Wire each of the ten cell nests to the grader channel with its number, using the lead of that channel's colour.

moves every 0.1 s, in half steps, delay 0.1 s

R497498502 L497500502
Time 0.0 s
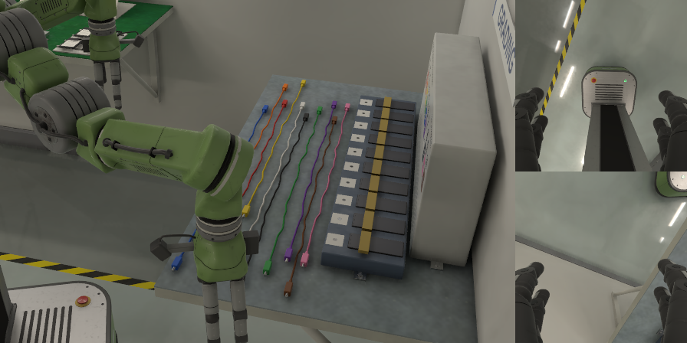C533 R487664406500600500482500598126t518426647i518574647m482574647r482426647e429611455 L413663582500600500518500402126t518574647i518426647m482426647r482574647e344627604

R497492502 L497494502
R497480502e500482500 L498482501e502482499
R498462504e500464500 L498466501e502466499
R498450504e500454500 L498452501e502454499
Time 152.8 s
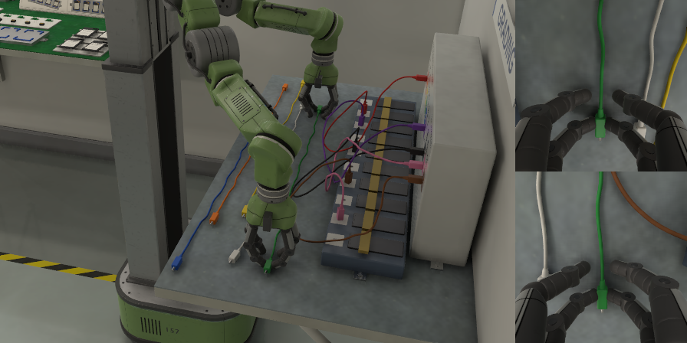C533 R508701477500600500598500478022t518480647i518519647m482512646r482490646e477622546 L546701632500600501403500524023t518520647i518481646m482489645r482510646e484634678

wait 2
R500492504 L498492501
R500482504497500499500 L499484498
R502470508495498499500 L501472497496500498500
R506458510493496495500e492508526 L503460498490498494500
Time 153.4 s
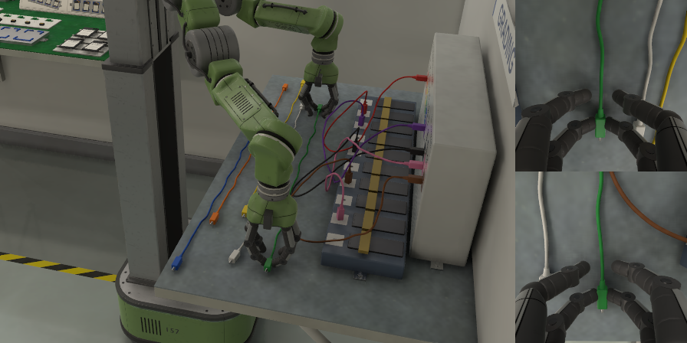C533 R508699477500600499598500478024t518480647i518520647m482512646r482490646e477622547 L546699631500600500403500524023t518520647i518481646m482489645r482510646e484634678

R516442512489494493500e490510531 L512444498479496491500
R527430510484490493500 L526430497470492487500
R539420508483486491500 L541422500460488486500
R549416505485484490500 L553418500454488485500
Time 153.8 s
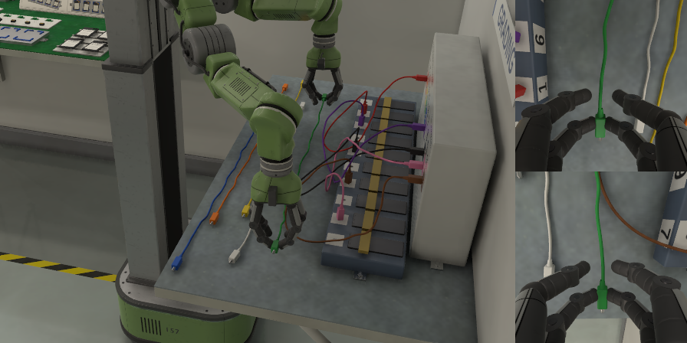C533 R512688479505599491598494483024t518480647i518520647m482512646r482490646e475623554 L549688630507599486402510520023t518520647i518481646m482489645r482510646e480633680

R560416500486482492500 L565420497452490481500e489504497
R570422497487478494500 L573424495451490479500
R582430495492476493500 L581434493452492481500
R588438493495476496500 L588442489455496482500
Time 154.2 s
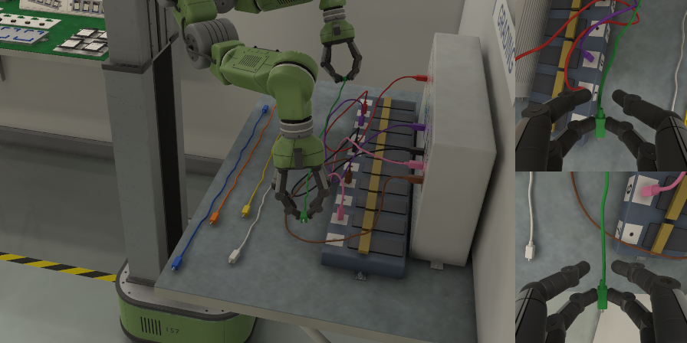C533 R525670479513597481599487498024t518480647i518520647m482512646r482490646e477621555 L563670628522586455404527505023t518520647i518481646m482489645r482510646e478633680

R589450502497476499500 L585456488456498484500
R584464519500474500500 L575470490457498485500
R572474542500474500500 L555484496459496489500
R557480564500472500500 L536492503460494490500
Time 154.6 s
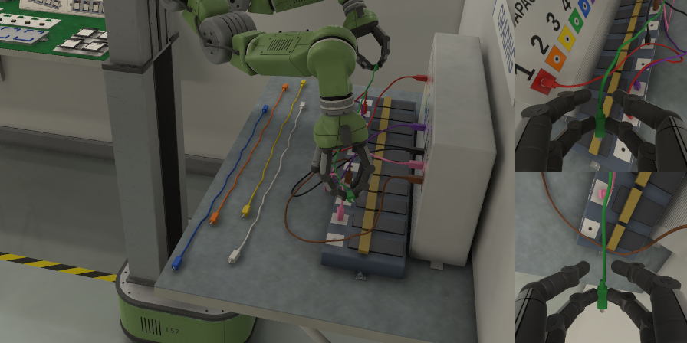C533 R544660479517597482598486516024t518480647i518520647m482512646r482490646e486615550 L582660625532564430408538492023t518520647i518481646m482489645r482510646e486634678

R543488588501470502500 L514500508461492492500
R534494605499468503500 L500506512462488494500
R529498612499468503500 L492512514463486496500
R529500615501466502500 L492514514463484496500
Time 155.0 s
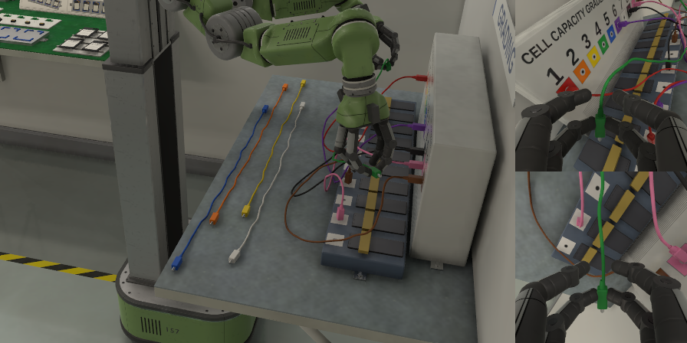C533 R555657497519597485592487537024t518480647i518520647m482512646r482490646e488616557 L587659625540540418411539476023t518520647i518481646m482489645r482510646e485636678

R529502615502464503500 L494514513464484497500
R529502615500464504500 L493512511467482498500
R529502615500462504500 L492510509469480497500
R527502616501462506500 L490510510471480498500
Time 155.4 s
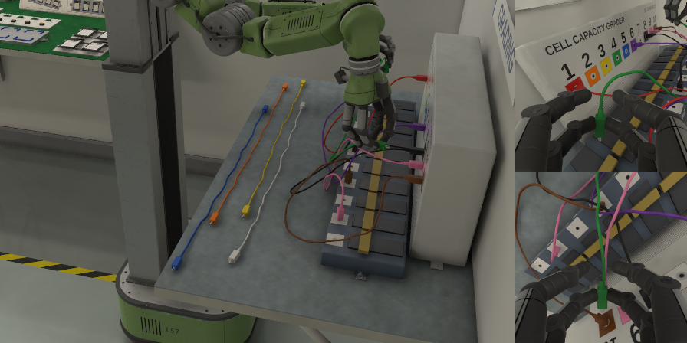C533 R561658521520597490580490560024t518480647i518520647m482512646r482490646e486618567 L586661628551517416416532456023t518520647i518481646m482489645r482510646e478638678

R527502616501460506500 L490512510474480499500
R529500615501460506500 L491512512475480500500
R528502610501460506500 L491512512478478501500
R532502604501460506500 L488514511480478502500
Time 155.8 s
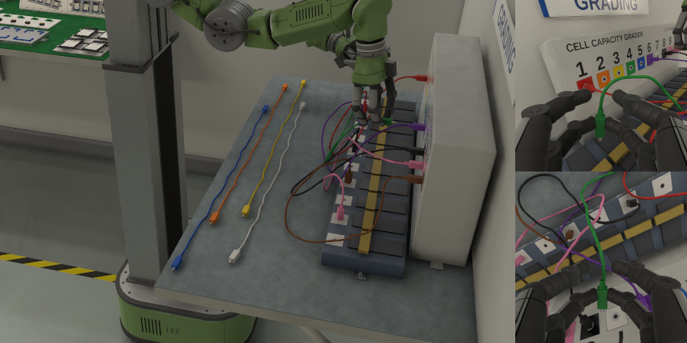C533 R567658546518598495559494580024t518480647i518520647m482512646r482490646e486617574 L585663630563500422424521438023t518520647i518481646m482489645r482510646e472638678

R536506595501464511500 L486522512482478505500
R539510581501468513500e552490514 L484530516484480509500e487498505
R540512562502472515500e561488511 L480538518490482510500e479494507
R540514546502478515500 L480540518493482511500e479496507
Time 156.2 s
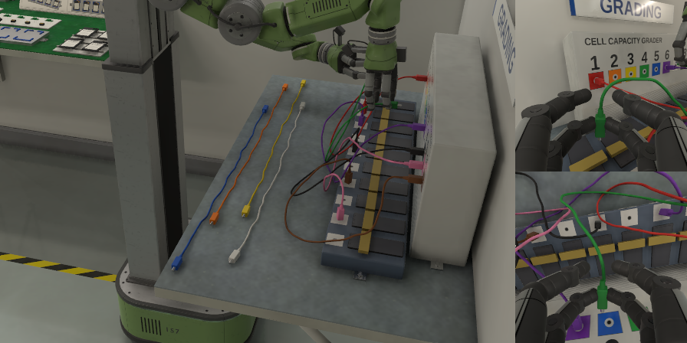C533 R575660567511599499536498593024t518480647i518520647m482512646r482490646e494615578 L583668633575494434435509425023t518520647i518481646m482489645r482510646e467638679

R535514533502484515500 L481538515495486512500e482498505
R529510523502490512500 L484532512497490511500e489498504
R519504512502494508500 L488520507e494498501
R507502505 L491510505e499500498
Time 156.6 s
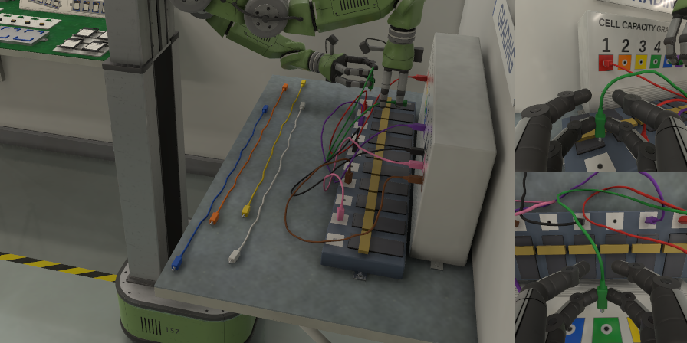C533 R582663575499600500524500597024t518480647i518520647m482512646r482490646e507611579 L580676637582498442442501418023t518520647i518481646m482489645r482510646e463637680

R501500502500500500500 L495502503500500500500e502500499
Le502500499
hold
hold
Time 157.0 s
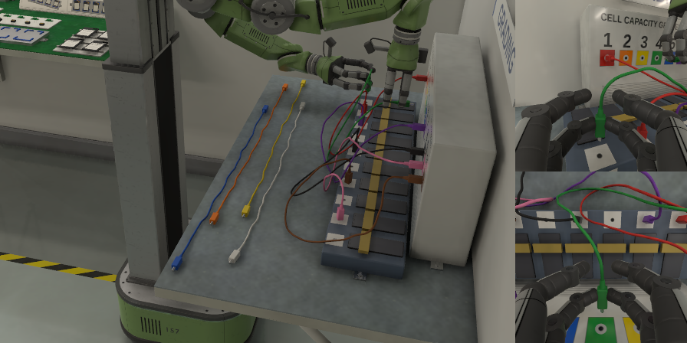C533 R584663576497600500523500597024t518480647i518520647m482512646r482490646e509610580 L579678638582499443443500418023t518520647i518481646m482489645r482510646e463637680

hold
hold
R497500499 L499498498
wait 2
R497498499
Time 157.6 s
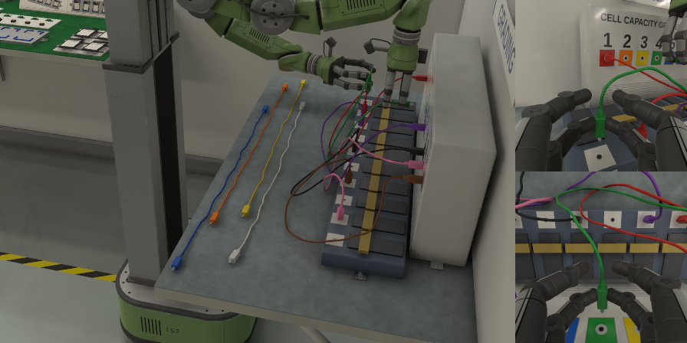C533 R584663576497600500523500597024t518480647i518520647m482512646r482490646e509610580 L579678638582499443443500418023t518520647i518481646m482489645r482510646e463637680

hold
L498500501
L498508501
L497518502500498500500
L497524502
L497524502
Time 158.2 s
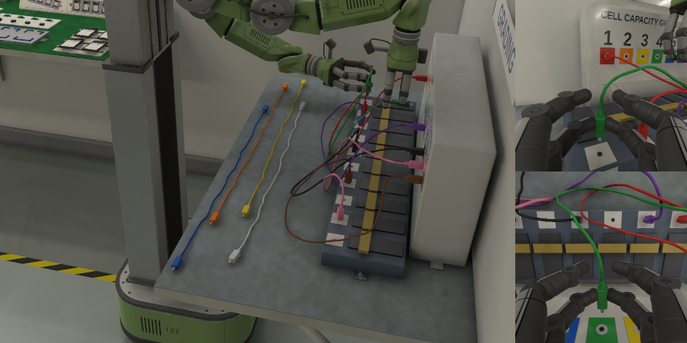C533 R584663576497600500523500597024t518480647i518520647m482512646r482490646e509610580 L579680638582499443443500418023t518520647i518481646m482489645r482510646e464637680

L498518501
L498516501
L496514500501500502500
L495510503
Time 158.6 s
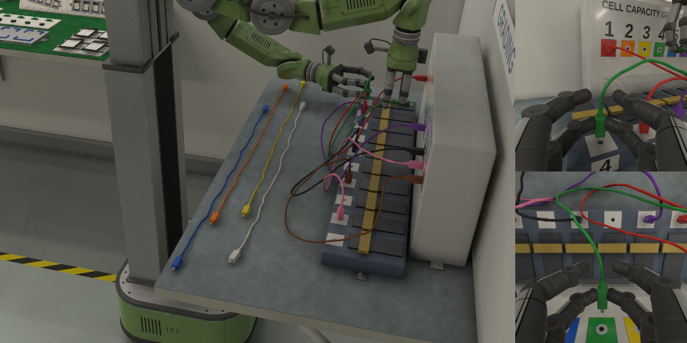C533 R584663576497600500523500597024t518480647i518520647m482512646r482490646e509610580 L579684638583499444444500417023t518520647i518481646m482489645r482510646e466638680

L495512503501500502500
L495516503502500503500
L495520503
L495522503
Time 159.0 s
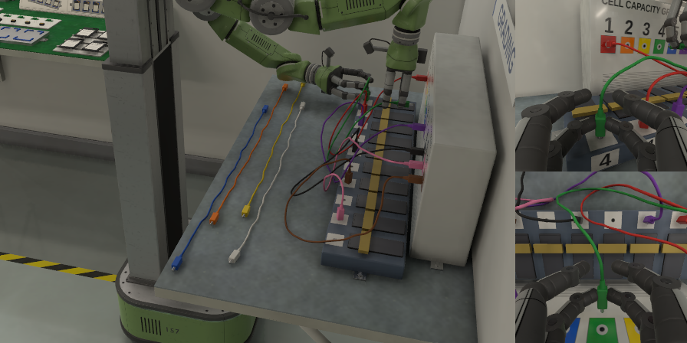C533 R583663576497600501523500597024t518480647i518520647m482512646r482490646e509610580 L578686638582499443443501418023t518520647i518481646m482489645r482510646e467638680

hold
L497516502
L497514502
L496512500
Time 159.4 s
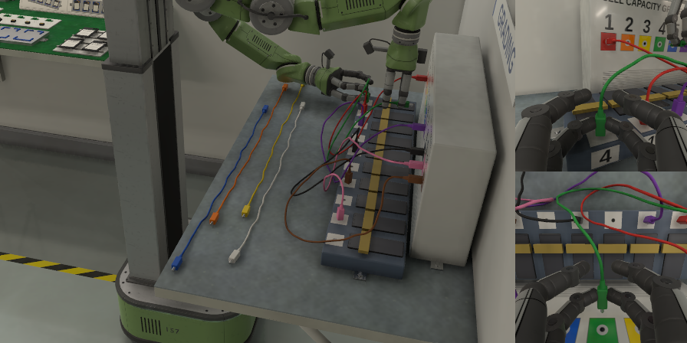C533 R583663575497600501523500597024t518480647i518520647m482512646r482490646e509610580 L579687638582499443443500418023t518520647i518481646m482489645r482511646e468639680

L496504500501500502500
L497496502500500500500
L497496502
hold
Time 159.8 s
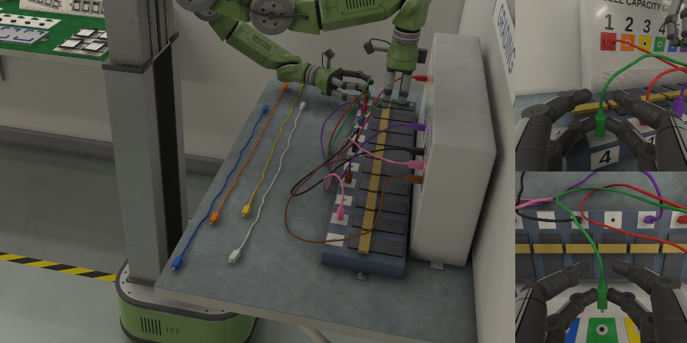C533 R584663576497600501523500597024t518480647i518520647m482512646r482490646e509610580 L579687638582499443443500418023t518520647i518481646m482489645r482510646e468639680

hold
hold
hold
R497498502
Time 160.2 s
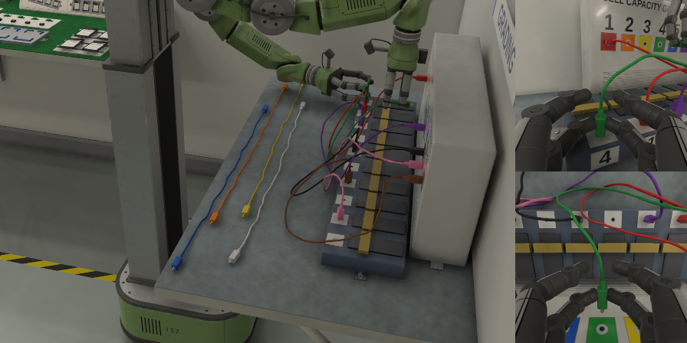C533 R584663575497600501523500597024t518480647i518520647m482512646r482490646e509610580 L579687638583499443443500417023t518520647i518481646m482489645r482510646e467639680

hold
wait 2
R505498497 L498496501499500498500m500530483r500469482
R518496495 Lm500501500r500499500
R524496493501500502500 Lt500501500i500499500m500499500r500501500
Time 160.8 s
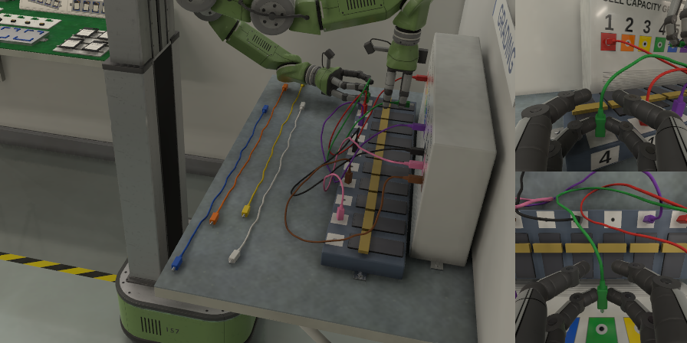C533 R584663575497600501523500597024t518480647i518520647m482512646r482490646e509610579 L579687638583499444444500417023t518520647i518481646m482489646r482511646e467639680

R523496492 Lt500502500i500498500r500501500
R519498494 Lt500503500i500497500m500499499r500501499
R515498494 Lt500504500i500496500m500498500r500501499
R511498496 Lt500502500i500498500m500497500r500502499
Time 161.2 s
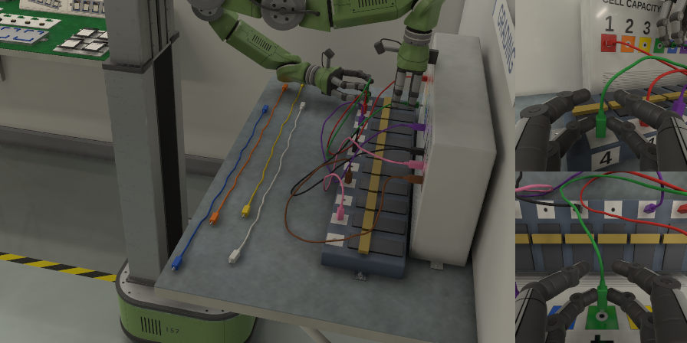C533 R589663574496600501523500597024t518480647i518520647m482512646r482490646e515607579 L579687638583499444444500417026t518522647i518479646m482486646r482514647e467639680

R508498498 Lt500499500i500501500m500498500
R510498497 Lt500499500i500501500m500497500r500503500
R514496497 Lt500499500m500495500r500506501
R516496496 Lm500495501
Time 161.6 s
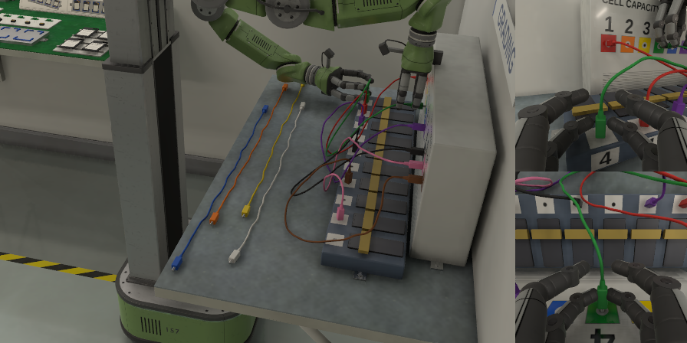C533 R592663573496600501523500597024t518480647i518520647m482512646r482490646e517605578 L578686638583499444444500417028t518523647i518478646m482484646r482516646e467639680

R518496495
R514498497 Lr500502500
R510498497 Lm500499500
Lm500499500
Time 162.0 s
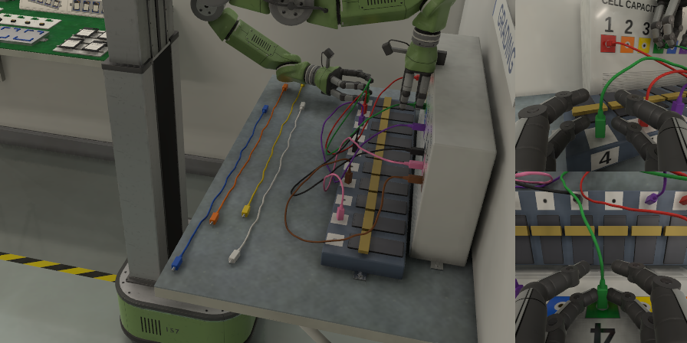C533 R593663573496600501523500597024t518480647i518520647m482512646r482490646e519604578 L578686638582498443443500418028t518523647i518478646m482479647r482521647e468639680

R508500498
R502498499 L502502499
R494496501
R494496501
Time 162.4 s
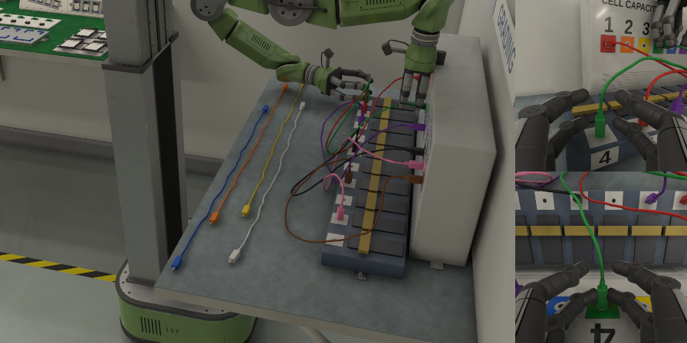C533 R593663573496600501523500597024t518480647i518520647m482512646r482490646e519605578 L578686638582499443443500418028t518523647i518478646m482478647r482522646e468639680

hold
R494496501
hold
hold
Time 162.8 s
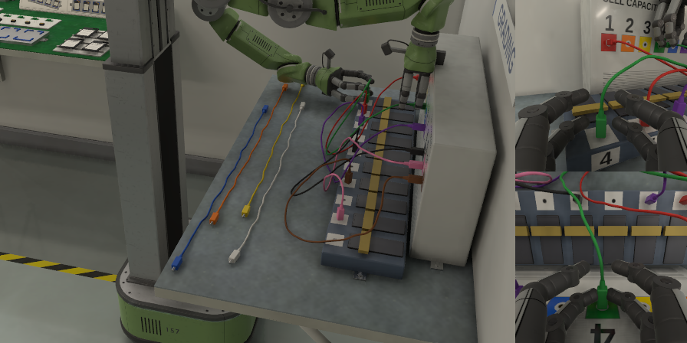C533 R593663573496600501523500597024t518480647i518520647m482512646r482490646e518605578 L579687638582499443443500417028t518523647i518478646m482478647r482522646e467639680

hold
L496498500
hold
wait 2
Rm500469483r500531482 L493496504
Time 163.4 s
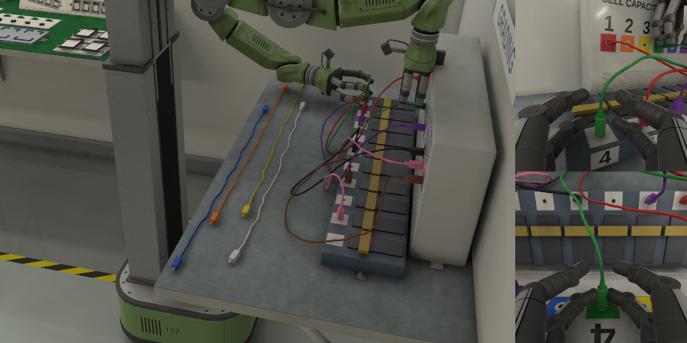C533 R593663573496600501523500597024t518480647i518520647m482512646r482490646e518605578 L578687638582499443443500417028t518523647i518478646m482478647r482522646e467639680

Rm500499500r500501500 L486494508
Rt500499500i500501500m500501500r500499500 L475492517
Rt500498500i500502500 L465488524
R494494501t500497500i500503500m500501499r500499499 L462476526500502496500
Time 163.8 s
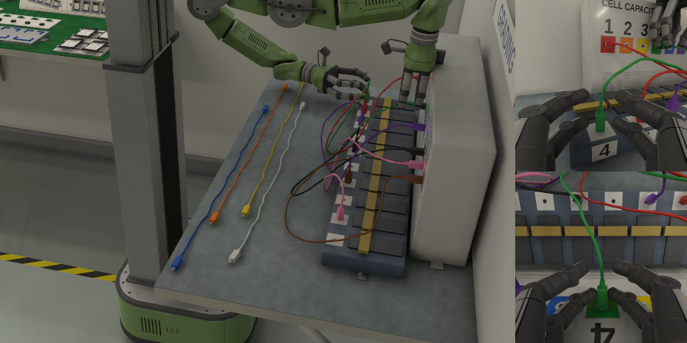C533 R592663573497600501523500597025t518480647i518520647m482514647r482488647e517605578 L575686641582499443443500418028t518523647i518478646m482478647r482522646e464638679

R491486500t500496500i500504500m500501499r500499499 L465464524502506492500
R484476496498502497500t500498500i500502500m500502500r500498500 L480450518506516490500
R472472488499506494500t500501500i500499500m500502500r500498500 L494440510511526487500
R453474474500514491500t500501500i500499500m500506501r500493501 L506432506520532486500
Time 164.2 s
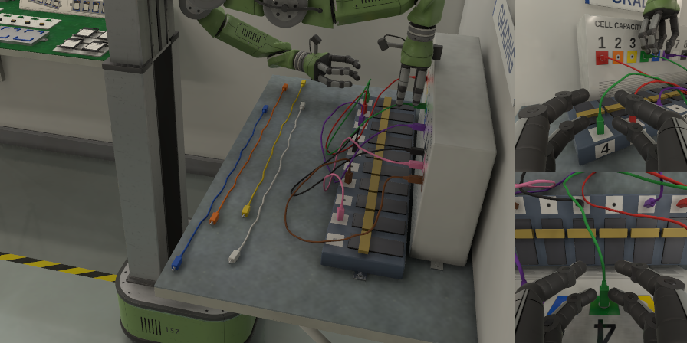C533 R590659572498600500524500597031t518476647i518523647m482516646r482486646e516605578 L569677645577496437437506422028t518523647i518478646m482478647r482522646e458636675

R434480457500520491500t500501500r500493501 L511426503528536489500
R417488439499528494500 L510428501536536491500
R407496429500534496500r500497500 L510438501540536493500
R400500426500538496500m500501500r500498500e454510492 L509462504542534501500e545510514
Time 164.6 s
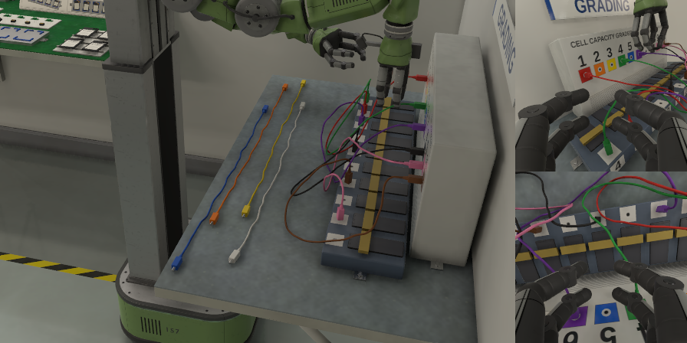C533 R576656562505600500540499592029t518478647i518522647m482521647r482480647e501610576 L571663645559508420421527445028t518523647i518478646m482478647r482522646e463635671

R400500426501540497500e418520494 L508488507543530510500
R399500424498542497500e424522495 L503516510543526519500
R399500424498544497500e428514502 L494530510543522524500e545502518
R401504427499544498500 L479530512546520524500e528504512
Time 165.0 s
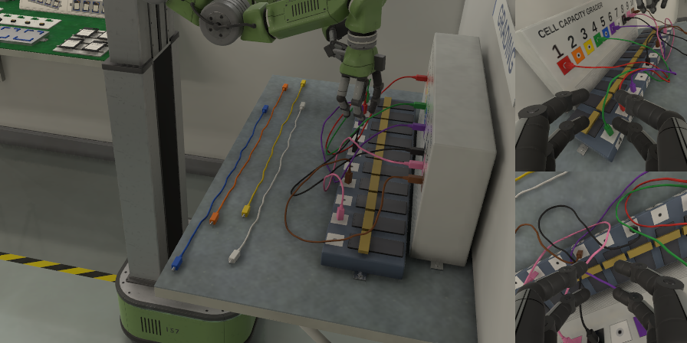C533 R555655546508600498565497576029t518478647i518522647m482522647r482478647e483614574 L571663646539539416409531472028t518523647i518478646m482478647r482522646e473636674

R405506430500544500500 L467516512547518522500e517500509
R411508433500544500500 L456504511548514519500
R415514440501544502500 L449500511547514517500
R420516444501542502500 L447496512547514514500
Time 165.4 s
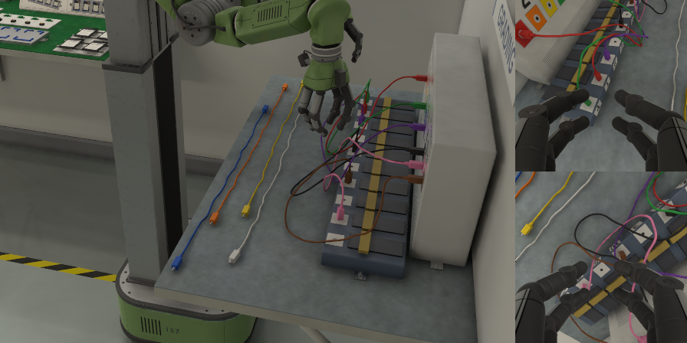C533 R536657531508600496586495551029t518478647i518522647m482522647r482478647e471616575 L563667649521570432403522493028t518523647i518478646m482478647r482522646e476636676

R424516447500542504500 L449496511546514513500
R426516450502542503500 L449496511546514513500
R426516450502540503500 L448498509548514512500
R426518450502540503500 L446498510547514510500
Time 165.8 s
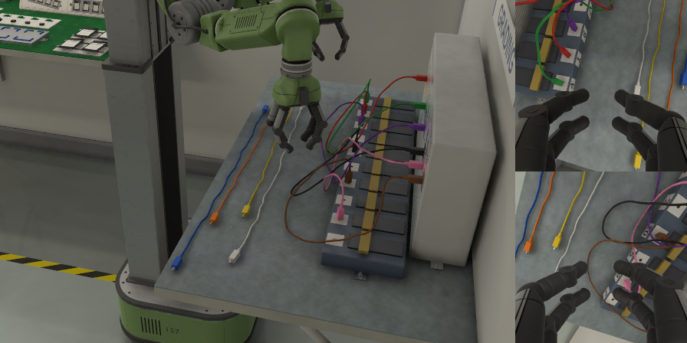C533 R520661519505600496597496522029t518478647i518522647m482522647r482478647e466616576 L552667653508591459401512508028t518523647i518478646m482478647r482522646e474633678

R426518450503542505500 L446498510545516507500
R426516450503542505500 L453498511541516504500
R428514451502540503500 L461498508536514503500
R438514459502534503500 L471500505526512501500
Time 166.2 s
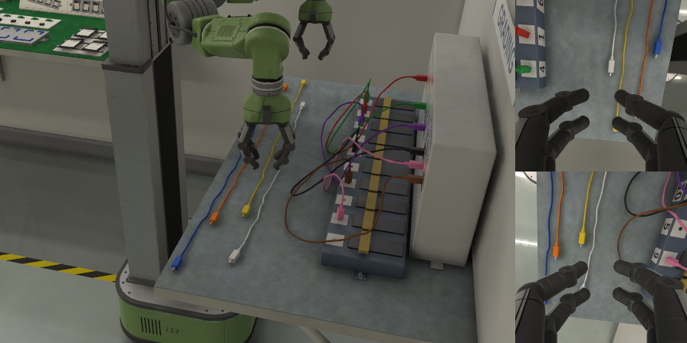C533 R504665508501600498600498491029t518478647i518522647m482522647r482478647e465616575 L541667655501600490402503522028t518523647i518478646m482478647r482522646e471630681

R450512469502528503500 L481500504514508501500e494488510
R468506479501518502500e500508488 L490500503507504501500e496490505
R482502489 Le498494501
R494500497498502501500
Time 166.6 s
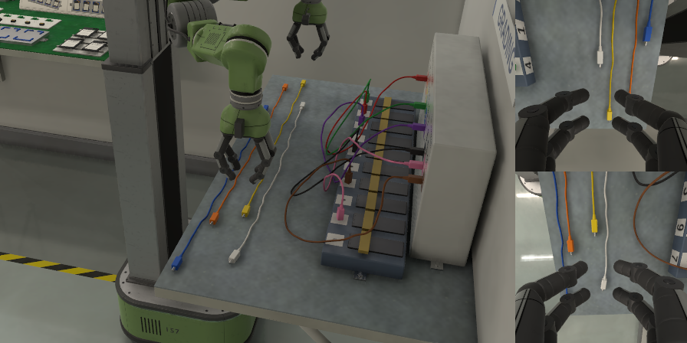C533 R495667501500600499596500474029t518478647i518522647m482522647r482478647e465617572 L538667656501600501404500527028t518523647i518478646m482478647r482522646e470628684

hold
hold
R499498503500500500500
hold
hold
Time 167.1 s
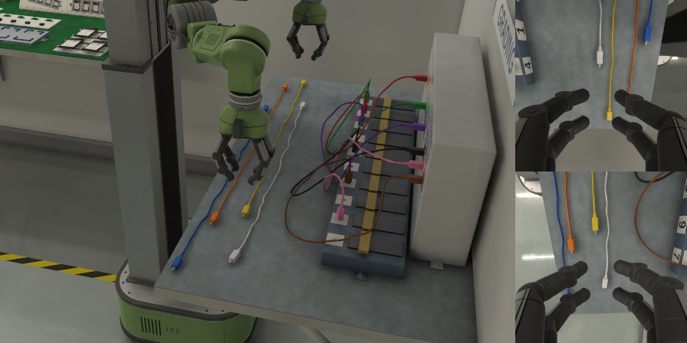C533 R495667501500600499596500473029t518478647i518522647m482522647r482478647e465617572 L538667656500600501404500527028t518523647i518478646m482478647r482522646e470628684

R501500502
L501502502
hold
hold
L498500501
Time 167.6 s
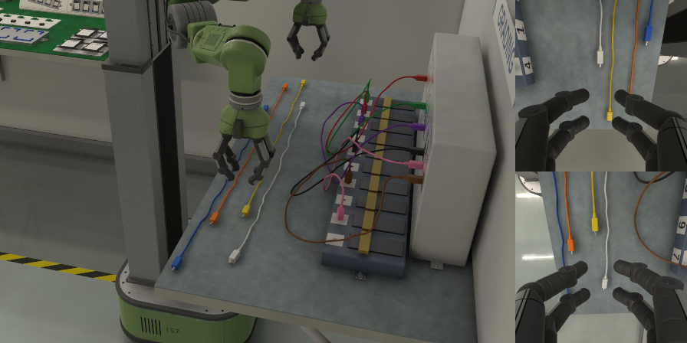C533 R495667501500600499596500473029t518478647i518522647m482522647r482478647e465617572 L538667656500600501404500527028t518523647i518478646m482478647r482522646e470628684

hold
B496502500
B485508500
B472516500
B463522500
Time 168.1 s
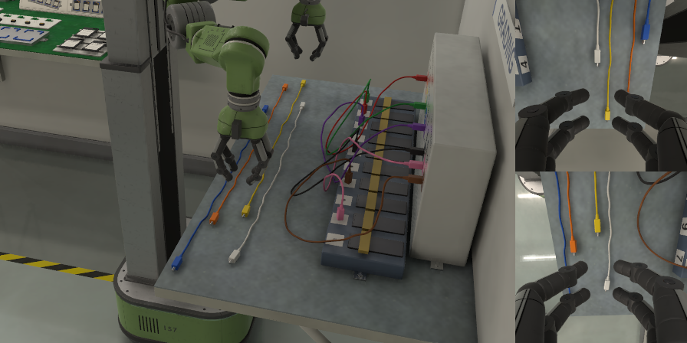C533 R493668503499600500596501473029t518478647i518522647m482522647r482478647e463617573 L536668658500600502404499527028t518523647i518478646m482478647r482522646e468628686

B462522500
B470518500
B485509500
hold
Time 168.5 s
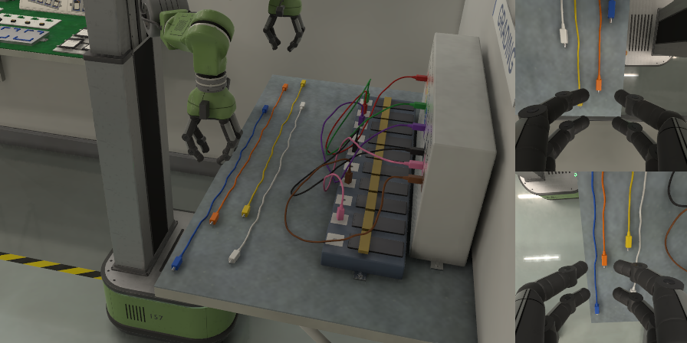C533 R477666518500600498596499473029t518478647i518522647m482522647r482478647e450617586 L521667673501600500404501527028t518523647i518478646m482478647r482522646e455628698

L521504481502500503500
hold
hold
L485496511
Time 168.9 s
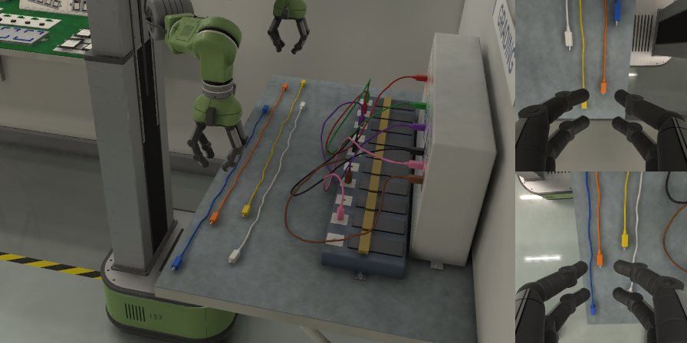C533 R482668514499600500596501473029t518478647i518522647m482522647r482478647e450618585 L525668669499600501404499527028t518523647i518478646m482478647r482522646e456628698

hold
R493494508
hold
hold
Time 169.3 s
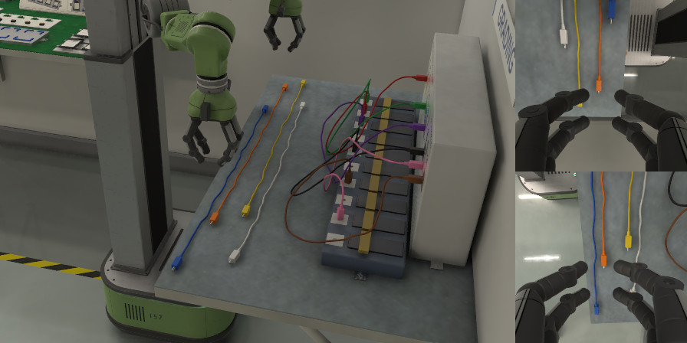C533 R479666516500600499596500473029t518478647i518522647m482522647r482478647e450617586 L522667671500600500404500527028t518523647i518478646m482478647r482522646e455627698

R506512494 L506510494
R503522498 L502520496
R498534501 L499534498
R498546504 L496548500
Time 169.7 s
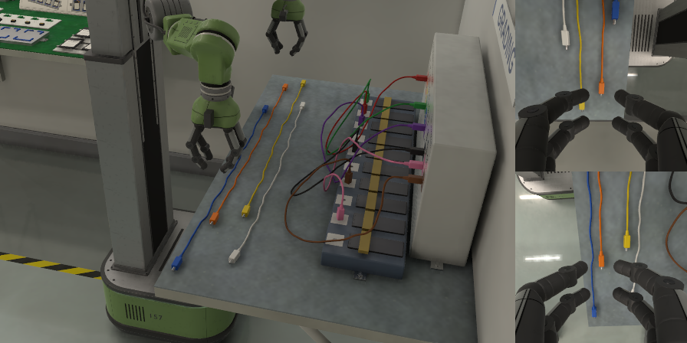C533 R480670515499600499596500473029t518478647i518522647m482522647r482478647e450618586 L524670670500600501404499527028t518523647i518478646m482478647r482522646e455628698

R499560503 L498560497
R502566499500500500500 L500564496
R503560498 L501558495
R503548498 L501548495
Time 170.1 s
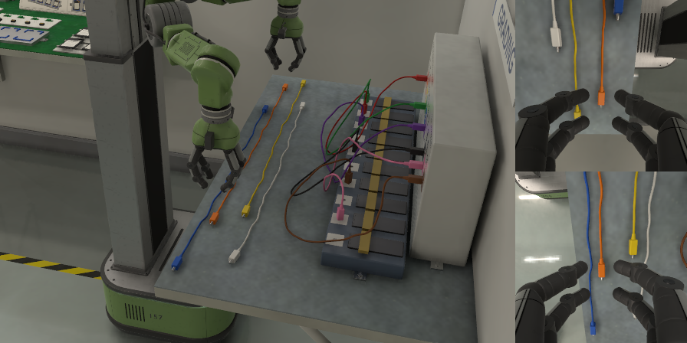C533 R480683515499600500596501473029t518478647i518522647m482522647r482478647e450622586 L523683669500600501404499527028t518523647i518478646m482478647r482522646e454632699

R500532500 L501530497
R500516500 L498516501
hold
hold
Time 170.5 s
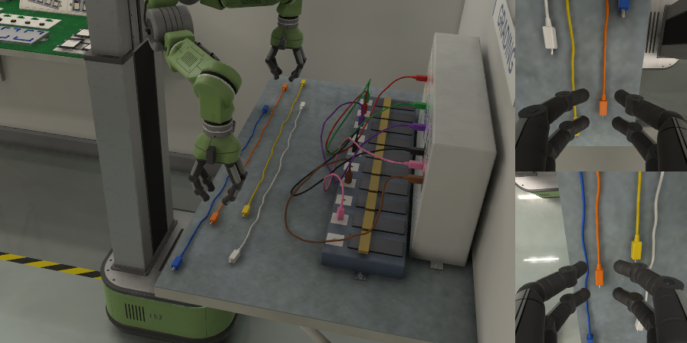C533 R481690515499600500596501473029t518478647i518522647m482522647r482478647e450625585 L524689668500600501404499527028t518523647i518478646m482478647r482522646e454633699

hold
L500500500
R498502501t500498500i500502500m500503500r500497500 L500502500
R498514504t500497500 L498514501
R496526505i500502500 L495528503500502500500
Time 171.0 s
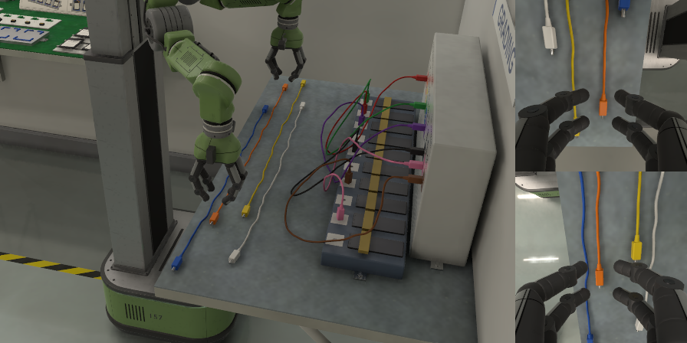C533 R481690515499600499596500473030t518477647i518523647m482522647r482478647e450625586 L524690668500600501404500527028t518523647i518478646m482478647r482522646e454634699

R494536506 L493538504
R494540506m500501500 L495540503
R496534505 L497536502
R498528504 L499528503499502498500
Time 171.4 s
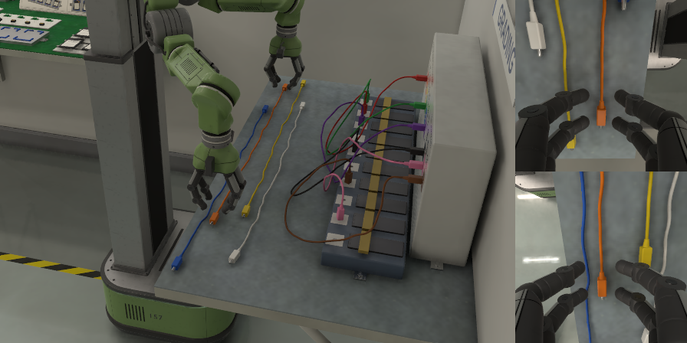C533 R480697515499600500596501473034t518475647i518525647m482525647r482475647e450627586 L523697669500600501404499528028t518523647i518478646m482478647r482522646e453634700

R498520501 L498518501
R500510500499500498500 L498512501
R498504501
Ri500501500 Lt500499500
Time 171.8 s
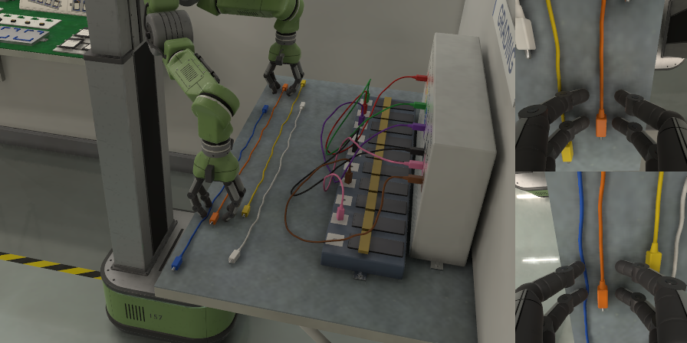C533 R480701516500600499596500473034t518474647i518524647m482525647r482475647e450628586 L523701669500600501404500528028t518523647i518478646m482478647r482522646e453635700

Rt500501500i500501500
Rr500499500
Rt500503500i500498500m500497500r500503500 Lt500497500i500502500m500503500r500498500
Rt500505500i500495500m500495500r500505500 Lt500495500i500504500m500505500r500495500
Lt500494500i500504500
Rt500506500i500495500m500495500r500505500 Lt500494500i500504500m500505500r500495500
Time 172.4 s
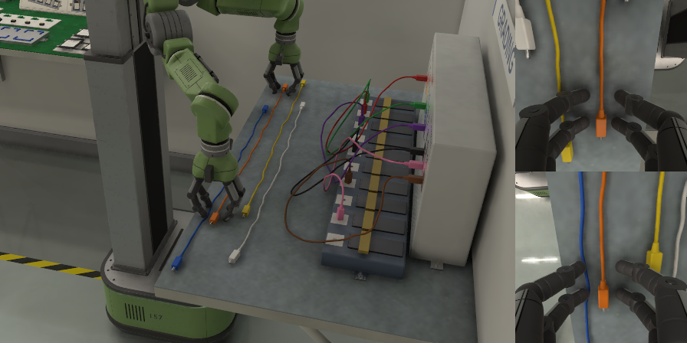C533 R480701516500600499596500473032t518476647i518523647m482523647r482478647e450628586 L523701669500600500404500529026t518522647i518480646m482480647r482520646e453635700

Rt500506500i500495500m500495500r500505500 Lt500493499i500504500m500505500r500495500
Rt500506499i500495500m500495500r500505500 Lt500493499i500504500m500505500r500495500
Rt500507499i500495500m500495500r500505500 Lt500493499i500504500m500505500r500495500
Rt500507499i500495500m500495500r500505500 Lt500493499i500504500m500506500r500495500
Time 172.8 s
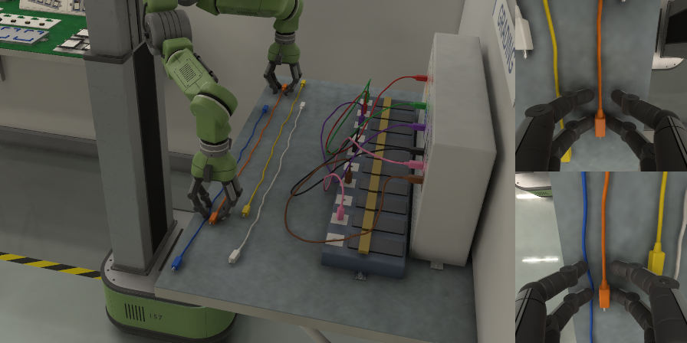C533 R479701516500600500596500473023t518478648i518517646m482517647r482483647e450628586 L522701669500600500404500529017t518518647i518485646m482486647r482514647e453635700

Rt500507499i500495500m500495500r500506500 Lt500494500i500504500m500500499r500500499
Rt500507499i500495500m500494500r500506500 Lt500495500i500505500m500499499r500499499
Rt500507499i500495500m500499499r500507499 Lt500495500i500505500
Rt500506500i500495500m500500499r500503499 Lt500495500i500505500r500499500
